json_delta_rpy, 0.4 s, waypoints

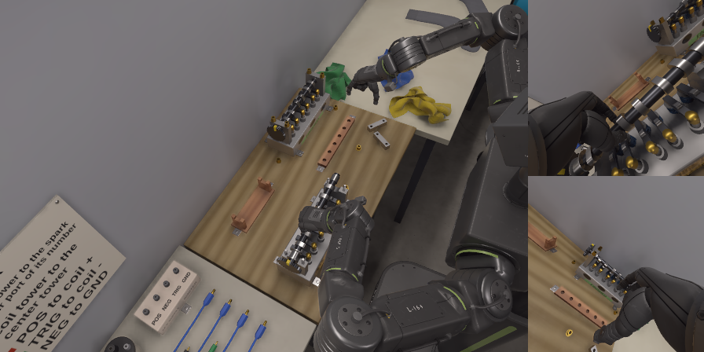R 465 -258 270, -1 0 -100, 100 -9 -1, 49, tips 13 -3 105, 12 81 105, 6 36 62, -8 34 55, -18 32 50. L 458 135 154, 11 -1 -99, -99 6 -11, 4, tips 13 -29 104, 13 -53 105, 6 -38 53, -8 -35 47, -18 -34 43. Base. Camera 275 560 1108, 33 -45 -83, -88 -46 -10

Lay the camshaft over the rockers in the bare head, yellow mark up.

{"right": {"position": {"x": -1.2, "y": -0.4, "z": 0.5}, "rotation": {"roll": 0.1, "pitch": -0.1, "yaw": 0.0}, "thumb": {"thumb_x": 0.0, "thumb_y": -0.9, "thumb_z": 0.0}, "index": {"index_x": 0.0, "index_y": 0.2, "index_z": 0.0}, "middle": {"middle_x": 0.0, "middle_y": 0.0, "middle_z": 0.1}, "ring": {"ring_x": 0.0, "ring_y": 0.0, "ring_z": 0.1}, "little": {"little_x": 0.2, "little_y": 0.0, "little_z": 0.0}}, "left": {"position": {"x": -1.1, "y": -0.3, "z": -5.7}, "rotation": {"roll": 0.0, "pitch": 0.1, "yaw": -0.1}, "grip": 0.00, "thumb": {"thumb_x": 5.8, "thumb_y": -38.0, "thumb_z": -24.0}, "index": {"index_x": 10.3, "index_y": 41.0, "index_z": -28.9}, "middle": {"middle_x": 0.0, "middle_y": 0.5, "middle_z": 0.6}, "ring": {"ring_x": -0.1, "ring_y": 0.3, "ring_z": 0.2}, "little": {"little_x": 0.6, "little_y": 0.5, "little_z": 0.0}}, "base": {"forward": 0.1, "left": 0.0, "turn_left": 0.0}}
